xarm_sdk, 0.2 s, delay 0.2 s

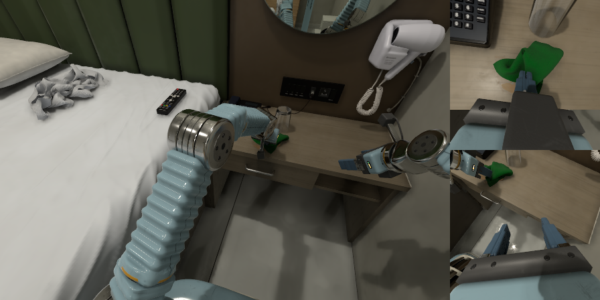R 571 -200 158, 61 28 -74, 58 -79 17, 66. L 737 66 25, 58 -7 -81, -12 -99 0, 2. Camera 52 25 592, 70 22 -68, 31 -95 0
right.set_servo_cartesian([570.5, -200.3, 158.0, 166.7, -40.3, 45.0])
right.set_gripper_position(597)
left.set_servo_cartesian([736.7, 65.6, 24.6, -179.8, -36.0, -6.9])
left.set_gripper_position(18)

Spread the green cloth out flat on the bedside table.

right.set_servo_cartesian([570.6, -200.4, 157.9, 166.7, -40.2, 45.1])
left.set_servo_cartesian([727.4, 13.5, 24.6, -180.1, -36.1, -9.3])
left.set_gripper_position(0)
